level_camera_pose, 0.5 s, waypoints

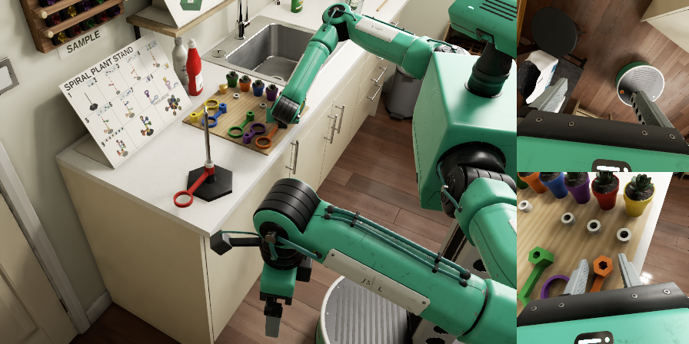R 104 944 1271, 0 70 71, 100 0 0, 48. L 49 644 384, 0 100 0, 18 0 98, 110. Base. Camera 979, 2 69 73, 100 -3 0
R526736568500570571600500500048 L512661346500600500518500598110 B500500500

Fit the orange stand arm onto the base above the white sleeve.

R526736568499570571600500501000 B500500501
